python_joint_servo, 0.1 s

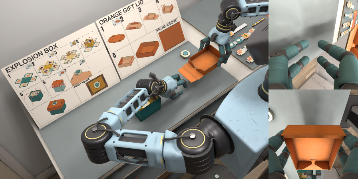R joints 102 66 -102 120 -80 77 50, 412 -205 988, 0 21 -98, -100 -4 -1, 91, tips 19 -53 131, 19 55 132, -19 53 132, -19 -53 131. L joints 75 47 -99 114 -81 30 -36, 405 -19 921, 3 -77 -64, 1 -64 77, 15, tips 19 16 131, 19 -16 131, -19 -16 131, -19 16 131. Torso joints 715. Base. Camera -110 489 1870, 53 -29 -80, -57 -82 -8
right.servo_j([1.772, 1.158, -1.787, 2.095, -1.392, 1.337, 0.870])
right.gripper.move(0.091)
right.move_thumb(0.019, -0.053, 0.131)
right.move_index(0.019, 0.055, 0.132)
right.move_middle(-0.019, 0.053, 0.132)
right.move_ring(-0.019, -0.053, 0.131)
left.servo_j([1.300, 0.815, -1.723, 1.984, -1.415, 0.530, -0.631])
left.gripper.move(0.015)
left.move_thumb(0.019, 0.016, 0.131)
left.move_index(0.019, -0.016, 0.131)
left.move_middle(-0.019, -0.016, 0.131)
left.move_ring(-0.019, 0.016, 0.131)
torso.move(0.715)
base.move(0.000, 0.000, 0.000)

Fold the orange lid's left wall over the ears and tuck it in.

right.servo_j([1.785, 1.155, -1.774, 2.086, -1.367, 1.361, 0.866])
right.gripper.move(0.076)
right.move_thumb(0.019, -0.036, 0.133)
right.move_index(0.019, 0.029, 0.132)
right.move_middle(-0.019, 0.027, 0.132)
right.move_ring(-0.019, -0.026, 0.132)
left.servo_j([1.324, 0.656, -1.774, 1.905, -1.509, 0.474, -0.490])
left.move_thumb(0.019, 0.015, 0.130)
left.move_ring(-0.019, 0.015, 0.131)
